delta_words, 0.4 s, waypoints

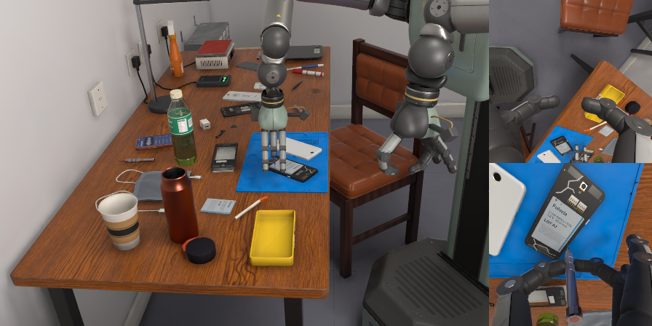R 25 702 1279, -3 100 0, -4 0 -100, 5, tips 0 -13 129, 23 81 144, 0 10 131, -23 81 144. L 266 552 884, -17 98 -8, -91 -18 -37, 26, tips 0 23 129, 23 -102 129, 0 -21 131, -23 -102 129. Base. Camera 770, -4 49 87, 100 8 0

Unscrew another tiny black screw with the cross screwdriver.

R left 3 up 1 away 3 cw 55 close 5t500521484i500501500m500467468r500501500 L right 0 open 1t500501500i500500500m500500500 B500500500
